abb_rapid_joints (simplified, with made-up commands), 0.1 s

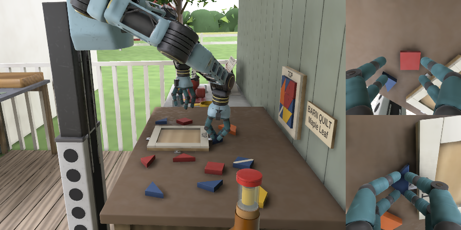R joints 64 12 -104 67 -100 59 65, 441 -15 30, -8 12 -99, -99 11 10, 5, tips 20 -12 130, 19 10 130, -19 9 130, -19 -13 131. L joints 80 63 -126 125 -124 58 24, 306 238 87, 0 0 -100, 64 -76 0, 58, tips 19 37 131, 19 -37 131, -19 -37 131, -19 37 131. Torso joints 895. Base. Camera 365 -1113 446, -8 95 -29, 100 7 -3
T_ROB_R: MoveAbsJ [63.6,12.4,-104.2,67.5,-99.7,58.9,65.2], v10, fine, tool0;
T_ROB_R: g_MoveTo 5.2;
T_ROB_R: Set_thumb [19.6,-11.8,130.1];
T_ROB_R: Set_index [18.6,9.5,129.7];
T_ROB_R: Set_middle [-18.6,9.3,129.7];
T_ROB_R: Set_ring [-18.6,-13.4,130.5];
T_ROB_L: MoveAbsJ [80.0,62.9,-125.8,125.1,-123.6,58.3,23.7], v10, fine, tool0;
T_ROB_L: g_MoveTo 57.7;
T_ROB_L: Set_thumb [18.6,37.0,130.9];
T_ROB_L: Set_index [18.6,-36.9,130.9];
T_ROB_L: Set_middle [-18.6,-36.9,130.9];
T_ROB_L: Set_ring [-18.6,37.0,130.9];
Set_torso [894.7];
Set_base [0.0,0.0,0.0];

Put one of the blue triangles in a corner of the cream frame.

T_ROB_R: MoveAbsJ [65.0,12.6,-105.0,70.0,-101.4,60.1,68.3], v100, fine, tool0;
T_ROB_R: g_MoveTo 0.0;
T_ROB_R: Set_thumb [18.1,-3.2,126.4];
T_ROB_R: Set_index [18.6,-3.3,123.7];
T_ROB_R: Set_middle [-18.6,-3.5,123.8];
T_ROB_R: Set_ring [-18.6,0.7,124.5];
T_ROB_L: MoveAbsJ [80.1,63.0,-125.8,125.1,-123.6,58.3,23.7], v10, fine, tool0;
T_ROB_L: g_MoveTo 57.8;
T_ROB_L: Set_thumb [18.6,37.2,130.9];
T_ROB_L: Set_index [18.6,-36.7,131.1];
T_ROB_L: Set_middle [-18.6,-36.7,131.1];
T_ROB_L: Set_ring [-18.6,36.8,131.1];
Set_base [-0.1,-0.1,0.0];
